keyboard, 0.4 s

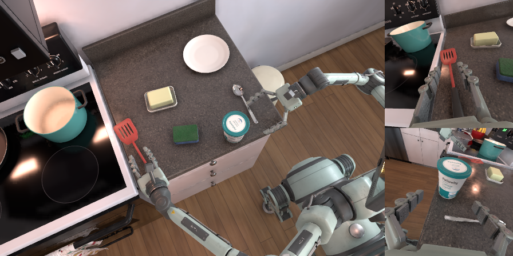R 163 938 403, -81 47 -36, -41 0 91, 116. L -255 930 266, -48 42 77, 85 0 53, 45. Camera 1007, -7 93 37, 100 7 0

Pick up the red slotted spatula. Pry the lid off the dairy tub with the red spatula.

R> a59 f11 s25 L> a15 f42 w22
